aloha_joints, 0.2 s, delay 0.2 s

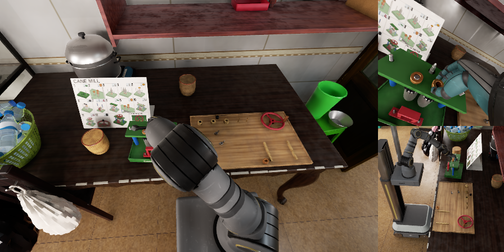R joints -68 35 -34 109 -36 8 98, 486 281 923, 9 28 -96, 97 -24 2, 19, tips 13 23 104, 17 54 105, 3 55 105. Torso joints 579. Base. Camera 14 155 1544, 61 -4 -79, -7 -100 0
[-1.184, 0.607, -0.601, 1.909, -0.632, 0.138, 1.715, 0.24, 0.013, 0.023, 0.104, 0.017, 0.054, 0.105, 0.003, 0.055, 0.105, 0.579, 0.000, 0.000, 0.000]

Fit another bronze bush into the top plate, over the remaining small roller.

[-1.197, 0.630, -0.615, 1.911, -0.628, 0.120, 1.728, 0.06, 0.015, 0.042, 0.098, 0.018, 0.042, 0.101, 0.004, 0.047, 0.102, 0.579, 0.000, 0.000, 0.000]
